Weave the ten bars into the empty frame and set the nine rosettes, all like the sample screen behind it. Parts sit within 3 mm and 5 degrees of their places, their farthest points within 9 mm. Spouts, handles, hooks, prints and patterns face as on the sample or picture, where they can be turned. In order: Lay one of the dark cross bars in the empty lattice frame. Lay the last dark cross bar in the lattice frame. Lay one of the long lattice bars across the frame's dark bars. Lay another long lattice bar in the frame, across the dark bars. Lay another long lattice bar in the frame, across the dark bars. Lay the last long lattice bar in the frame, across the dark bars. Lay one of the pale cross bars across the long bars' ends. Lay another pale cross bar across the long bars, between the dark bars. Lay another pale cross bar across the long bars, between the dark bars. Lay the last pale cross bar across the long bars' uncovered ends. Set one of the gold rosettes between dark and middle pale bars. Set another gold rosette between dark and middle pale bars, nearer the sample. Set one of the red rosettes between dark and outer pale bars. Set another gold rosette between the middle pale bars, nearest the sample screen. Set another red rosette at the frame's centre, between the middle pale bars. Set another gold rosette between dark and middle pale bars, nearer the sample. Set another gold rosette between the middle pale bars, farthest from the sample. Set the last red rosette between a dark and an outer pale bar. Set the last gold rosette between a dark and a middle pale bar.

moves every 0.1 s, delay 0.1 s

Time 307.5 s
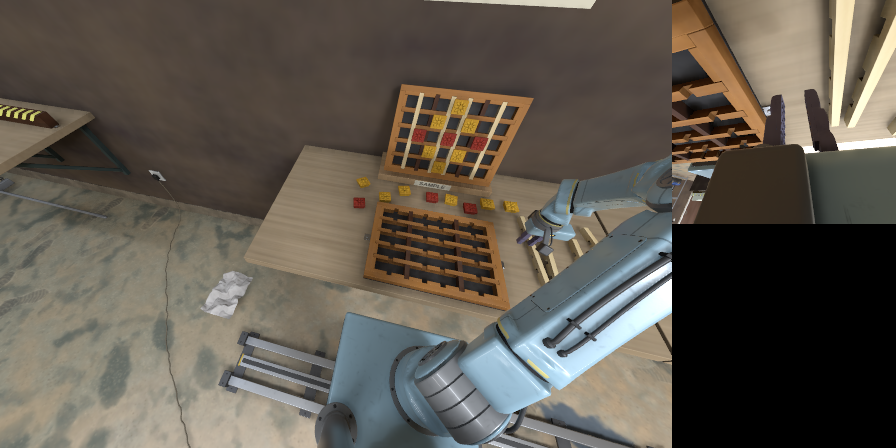C554 R644651341500600499597500477021e610545290

R505500501500498500500
R502501501
hold
hold
hold
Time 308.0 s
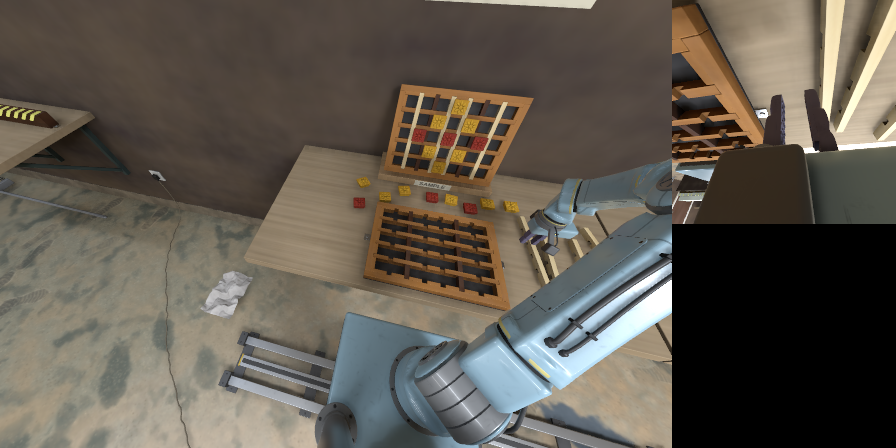C554 R647651341500600499598500481021e612546291

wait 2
R507502499
R515505499
R524510498
R527515498
R520519498
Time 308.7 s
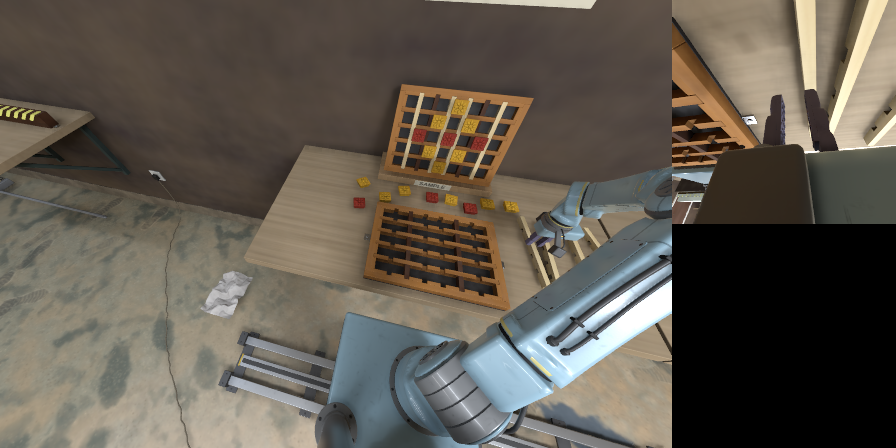C554 R654654341500600499598500482021e616550291

R508520499
R502514500
R500508500
R500503500
R499502500
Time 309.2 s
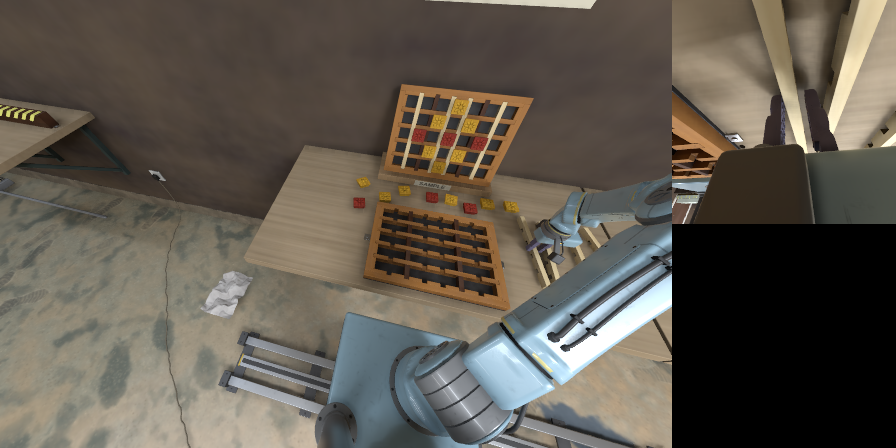C554 R658662340500600499598500481021e621556293

R500501500500500500479
hold
hold
hold
hold
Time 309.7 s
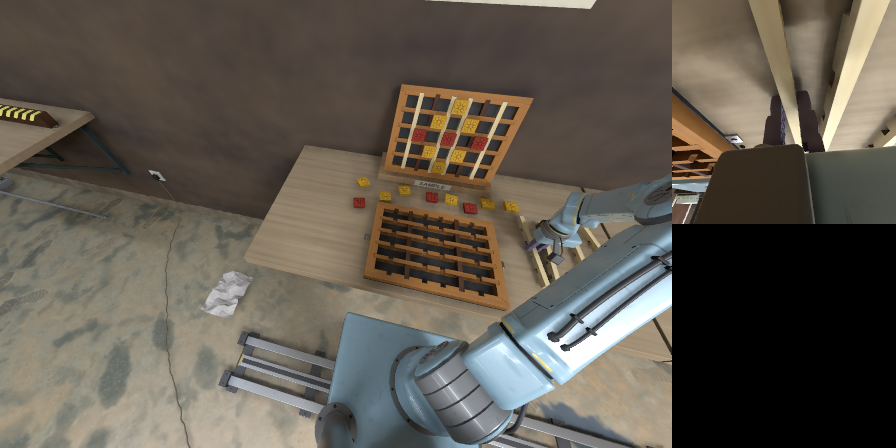C554 R658662340500600499598500481013e621556293

hold
R500499500
R500494500
R499488500
R497477501e495488491
R493470501e491483490
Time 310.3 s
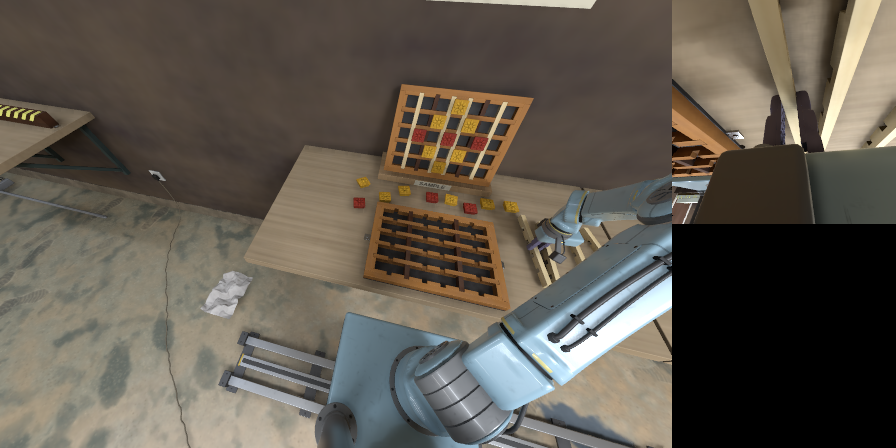C554 R658660340500600499598500481013e620555292

R481474501
R466482502
R456490503
R449494503499501501500
R447496504
